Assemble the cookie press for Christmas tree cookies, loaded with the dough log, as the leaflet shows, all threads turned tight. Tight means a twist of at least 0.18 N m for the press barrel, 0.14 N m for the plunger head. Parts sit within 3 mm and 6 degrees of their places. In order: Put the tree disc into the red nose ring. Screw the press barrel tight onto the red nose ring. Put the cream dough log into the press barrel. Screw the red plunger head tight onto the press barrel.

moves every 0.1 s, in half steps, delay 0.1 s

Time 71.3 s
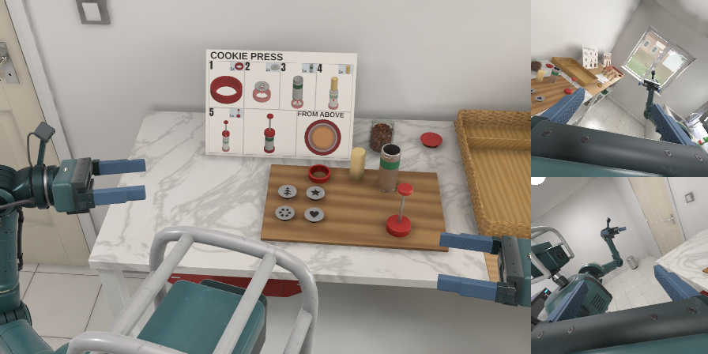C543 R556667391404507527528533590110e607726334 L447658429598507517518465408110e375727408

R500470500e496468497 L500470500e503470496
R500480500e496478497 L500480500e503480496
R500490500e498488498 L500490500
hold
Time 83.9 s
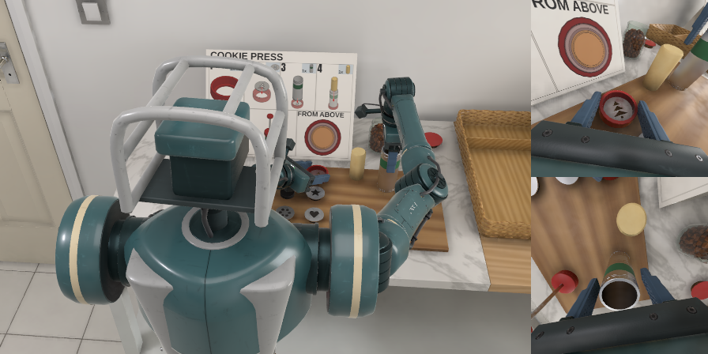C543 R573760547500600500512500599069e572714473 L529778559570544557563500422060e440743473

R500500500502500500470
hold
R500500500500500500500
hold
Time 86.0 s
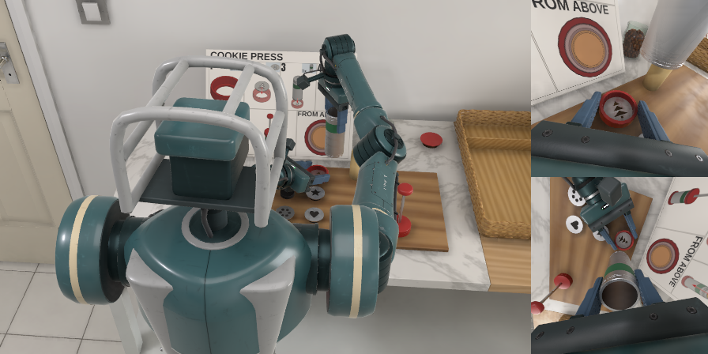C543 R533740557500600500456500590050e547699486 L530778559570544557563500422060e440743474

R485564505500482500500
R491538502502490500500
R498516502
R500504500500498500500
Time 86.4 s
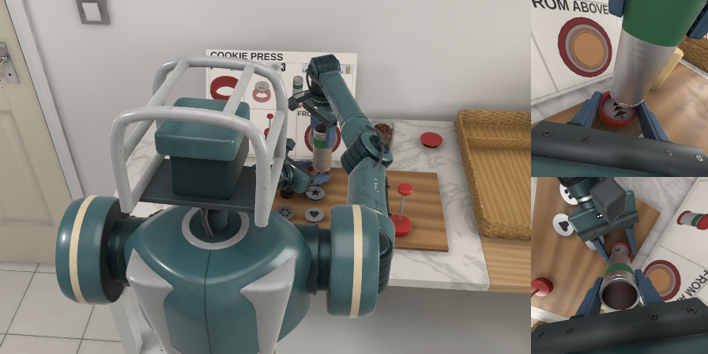C543 R530752558500600501446500584050e546704485 L530778559570544557563500422060e440743473

hold
hold
R498500498504500503500e511516498
R497502495507500506500
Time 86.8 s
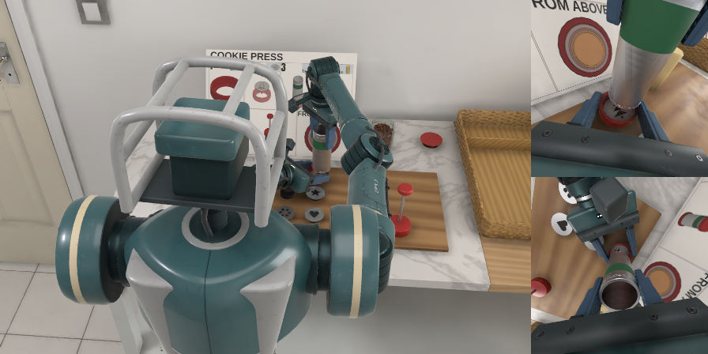C543 R530752558500600501445500584050e547705485 L530778559570544557563500422060e440743473

R498504489512500511500
R495504487518500514500
R496506489514500511500
R497506493507500506500
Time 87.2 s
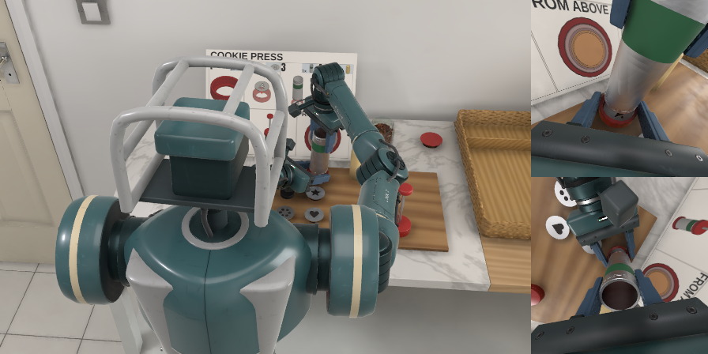C543 R529753556493599512446486583050e557714480 L530778559570544557563500422060e440743473

R496510497504500503500
R500514498
R503510495
R506504493498500500500
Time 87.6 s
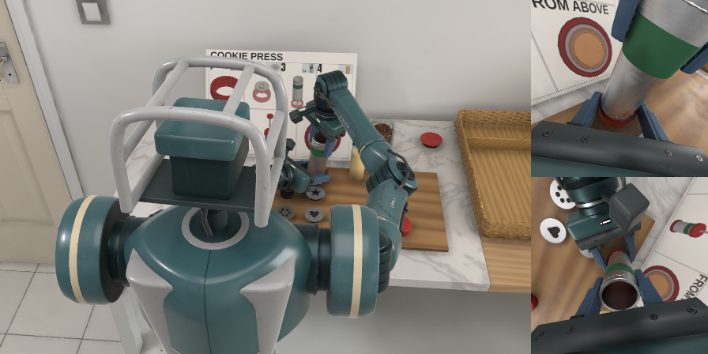C543 R529755555491599514447484583050e559716479 L530778559570544557563500422060e440743473

R500502500491500496500
R496504509484500490500
R491502514481500486500
R491502512482500488500
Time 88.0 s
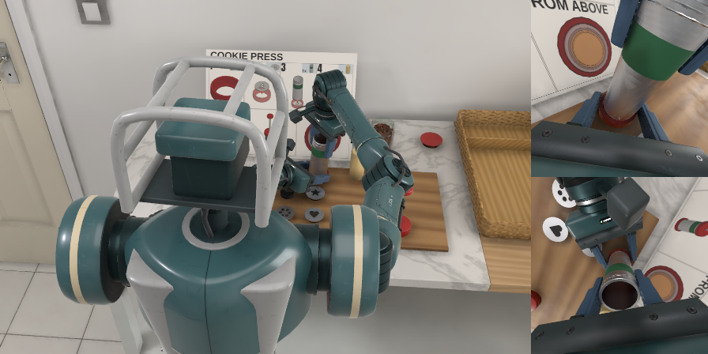C543 R529756556495600506446492584050e551710483 L530778559570544557563500422060e440743473

R494504509489500492500
R497508505
hold
hold
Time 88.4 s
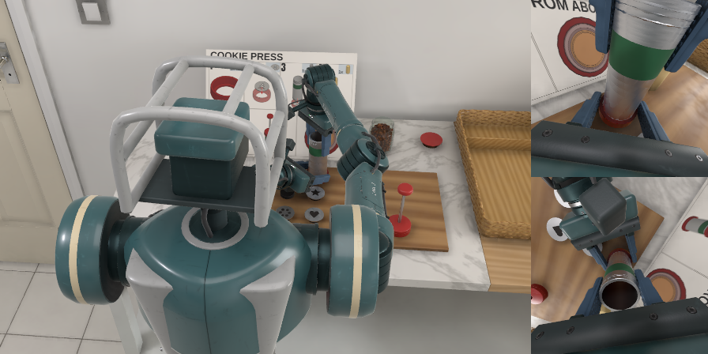C543 R527757558500600499446501584050e543707485 L530778559570544557563500422060e440743473

R500502502502546500500
R500502502502594500500
R499502504502610500500
R499502504502610498500
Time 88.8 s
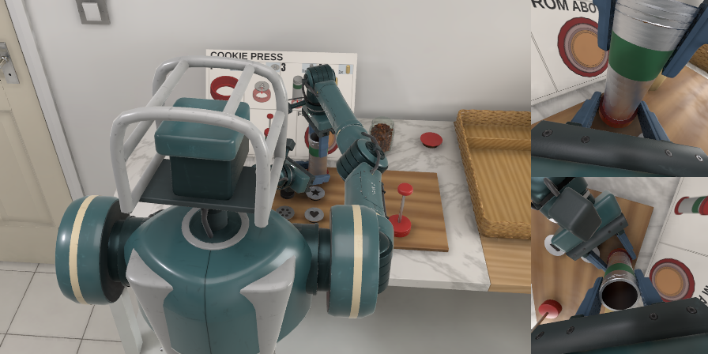C543 R527757558500600499488501599050e543706485 L530778559570544557563500422060e440743474

R499502506504610499500
R501504506504608499500
R503504505504610499500e494510499
R503504507504610499500
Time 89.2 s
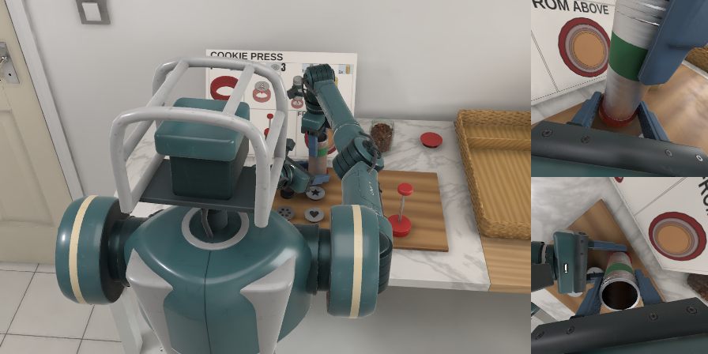C543 R527758558500600498565501576050e541707486 L529778559570544557563500423060e440743474

R503502507504610499500
R503502505505610497500
R505504505505610497500
R505504503505610497500
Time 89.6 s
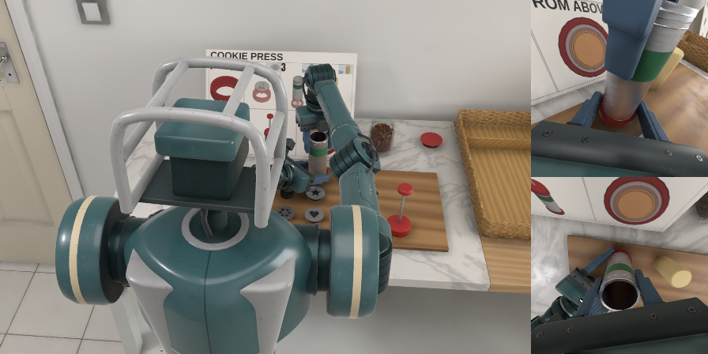C543 R527758558499600498600501503050e540707486 L529778559570544557563500423060e440743474

R506504501503610496500
R506504501503612496500
R504504501503610496500
R504504499502610498500
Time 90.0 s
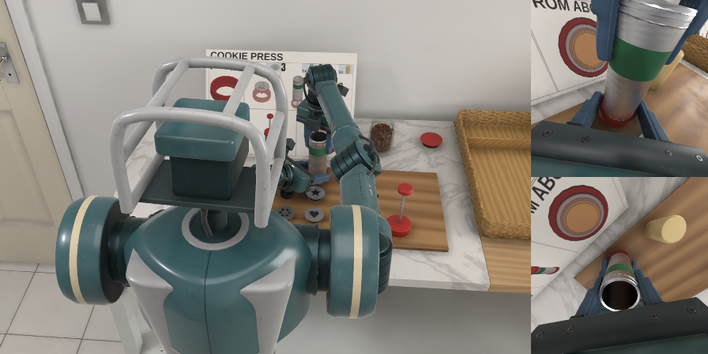C543 R528758559499600499569500428050e540708485 L529778559570544557563500423060e440743474

R504504499502610498500
R502504498502610498500
R502504498502610498500
R502504498502610498500e509502498
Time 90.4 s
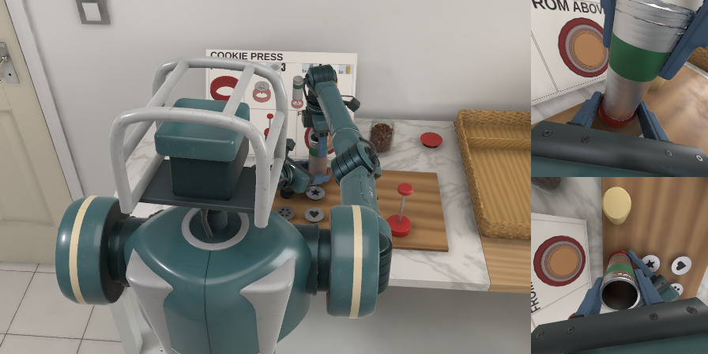C543 R528758558500600499494499400050e540710485 L529778559570543557563501423060e440743473

R502502500504612499500
R502504500504604499510
R502504500502564498508
R502504502502522498500
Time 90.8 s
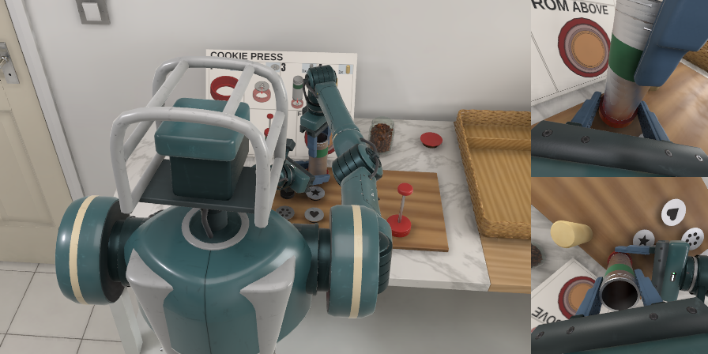C543 R528758558500600499426499433055e541710485 L530778559570544557563501422060e440743473

hold
R500500500502492500500
R502500500500454500500
R502500502498412500500
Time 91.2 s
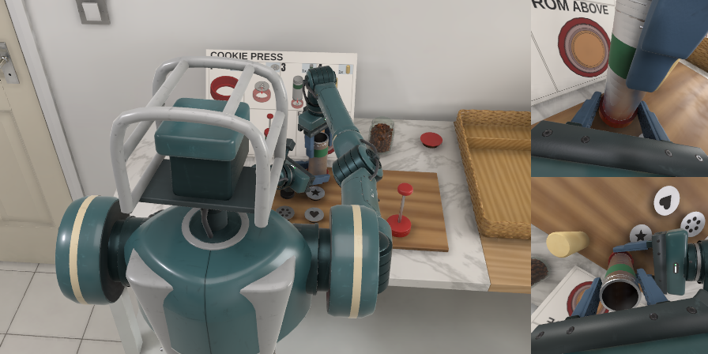C543 R528758558500600500428500431058e542711485 L530778559570544557563501422060e440743473

R499498504498392500500
R500500502498390502500
R500500502498390502500
R500500502498390500500
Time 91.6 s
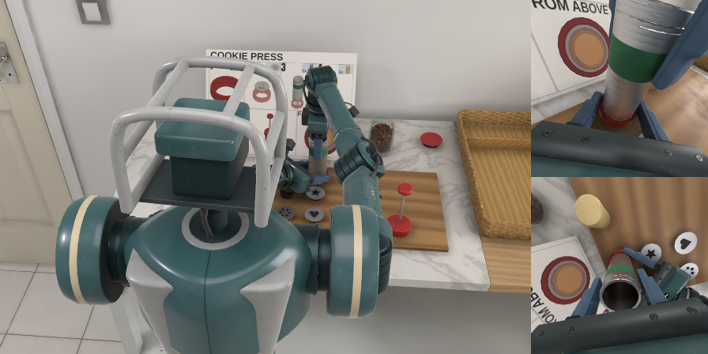C543 R528758558500600500499500400058e542708485 L530778559570544557563501422060e440743473

R500500502498390500500
R500500500498390500500
R498500500498390500500
R498500502498390500500
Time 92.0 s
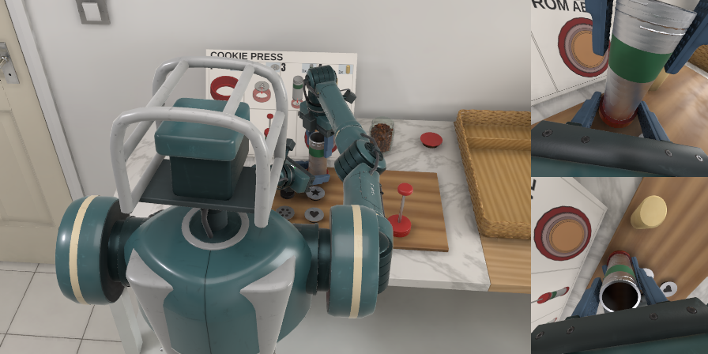C543 R528758558500600500573500432058e543707485 L530778559570544557563501422060e440743473

R500500502498390500500
R500500500498390502500
R500502498498390502500
R500502500498390500500
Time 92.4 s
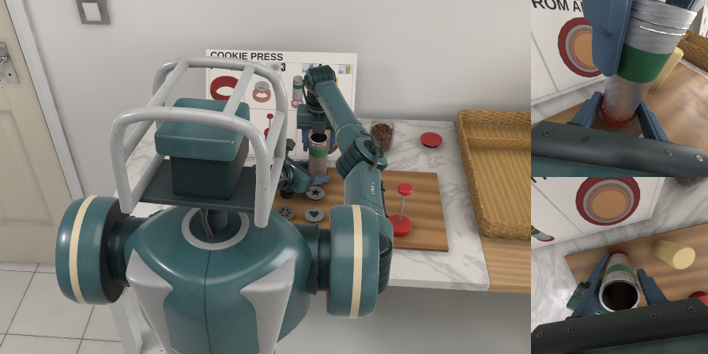C543 R528758558500600500600500508058e544706485 L530778559570544557563501422060e440743473

R500500500498390500500
R500500500498390500500
R502500500498390500500e500502500
R500500500498390502500
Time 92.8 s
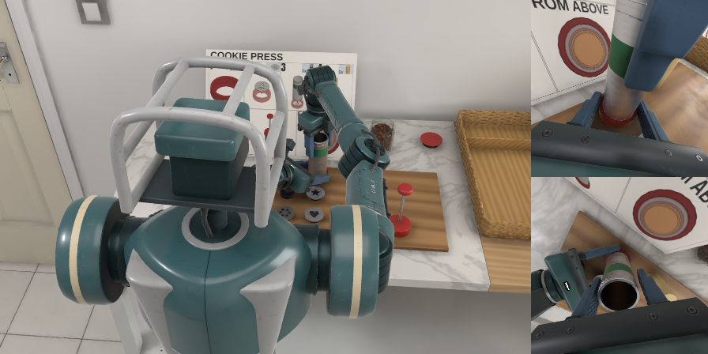C543 R528758558500600500561500580058e544706485 L530778559570544557563501422060e440743473

R498500500498390502500
R500500500498390500500
R500500500498390500500
R502500500498390500500
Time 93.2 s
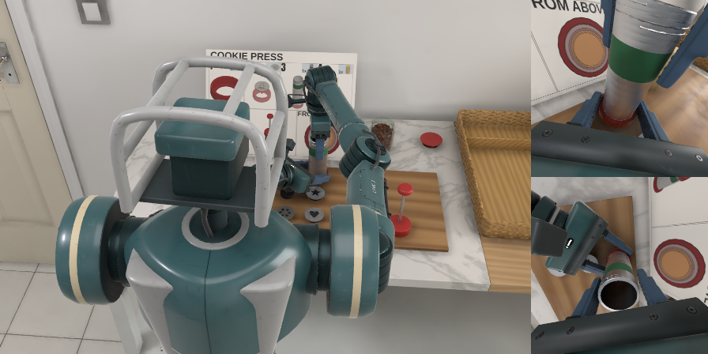C543 R528758558500600500482500598058e545705485 L530778559570544557563501422060e440743473

R502500500498390500500
R502500500498398500500
R500500502498436500500
hold
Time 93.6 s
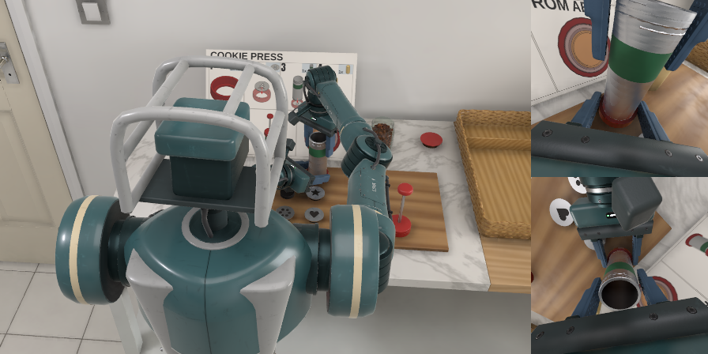C543 R528758558500600500419500558058e545704485 L530778559570544557563501422060e440743473

hold
R500502500500500500500
hold
R500500500500500500480
R500500498
R500500498498508500500
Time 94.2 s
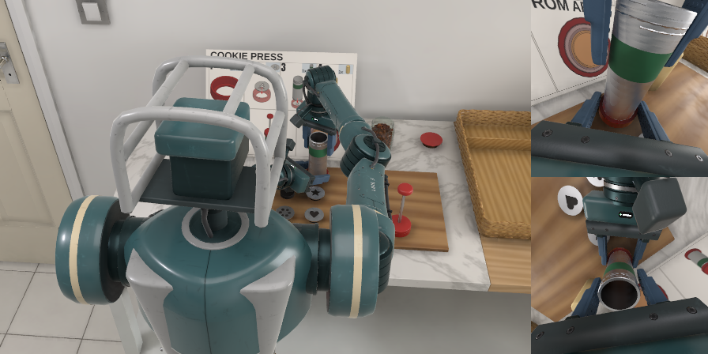C543 R528758558500600500416500555053e545704485 L530778559570544557563501422060e440743473

R502502498500546500500
R502502500500588500500
R502502500500606498500
R500502500500610498500e495508497
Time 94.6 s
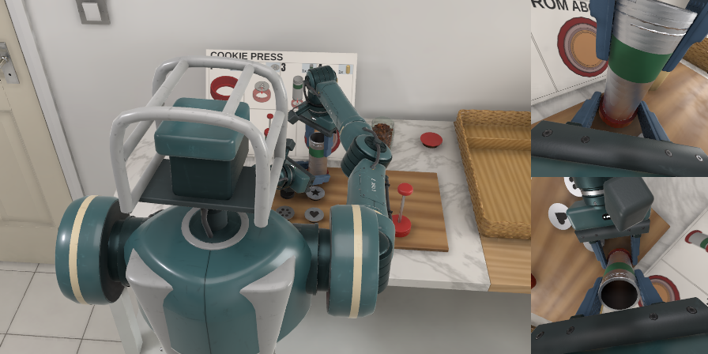C543 R528758558499600499448500585050e544704486 L530778559570544557563500422060e440743473

R500502500502610498500
R500502500502610498500
R500500502502610498500
R500500502502610498500
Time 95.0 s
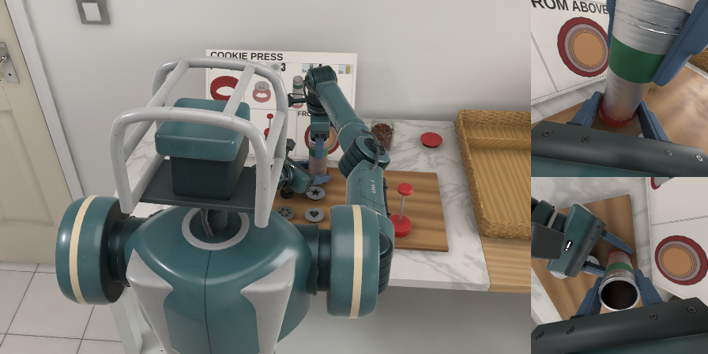C543 R528758558500600499528501596050e544705485 L530778559570544557563500422060e440743473

R500500502504610499500
R502500502504610499500
R502500502502610498500
R501500504503610496500
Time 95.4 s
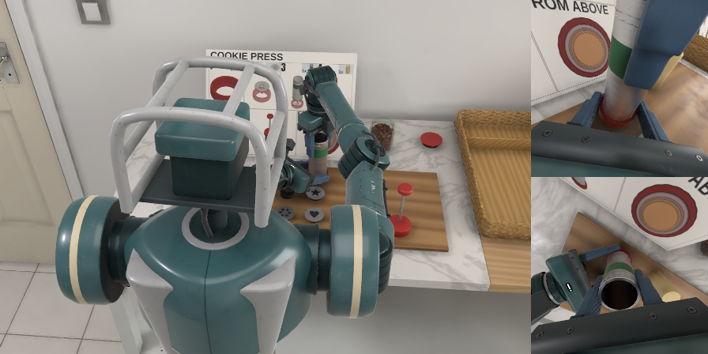C543 R528759558499600498590502544050e544706485 L530778559570544557563501422060e440743474

R502500502503610496500e494510499
R504500503505610497500
R504500503505612497500
R504500503503612496500
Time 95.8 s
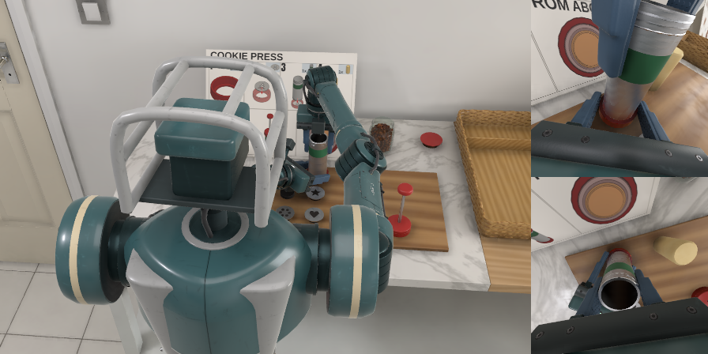C543 R527759558499600499593501463050e543708485 L530778559570544557563500422060e440743474

R504500503503610496500
R504500501503610496500
R502500500501610496500
R502500500500610498500
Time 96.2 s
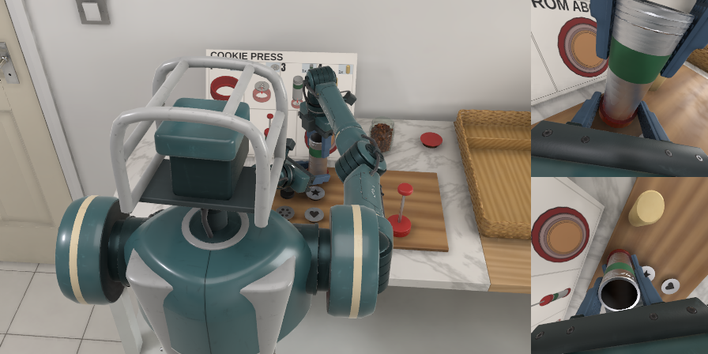C543 R528759558499600500534500406050e542708485 L530778559570544557563500422060e440743474

R502500500502610498500
R502500500502610498500
R502500500502610498500
R500500500502604498510e494510499
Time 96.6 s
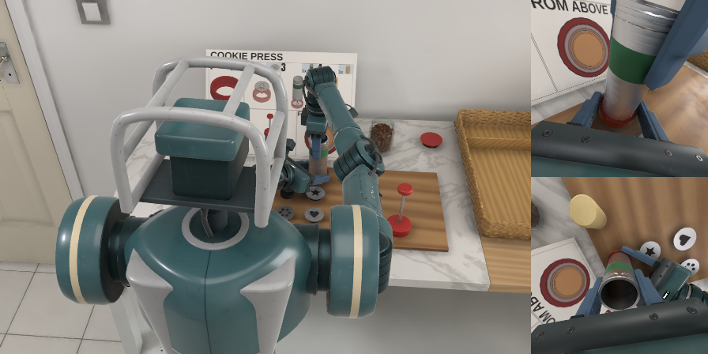C543 R528759558499600499454499411050e541708485 L530778559570543557563501422060e440743473

R502500500502564498509
R500500500502522500500
hold
R500502500500500500500
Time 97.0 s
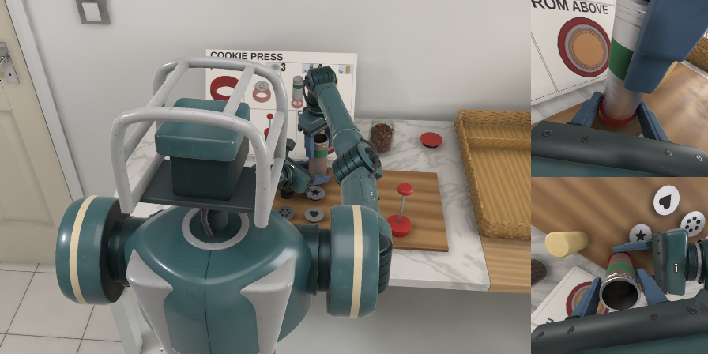C543 R528759558500600499423499436059e541710485 L530778559570544557563500422060e440743473

hold
hold
hold
R498498502498454500500
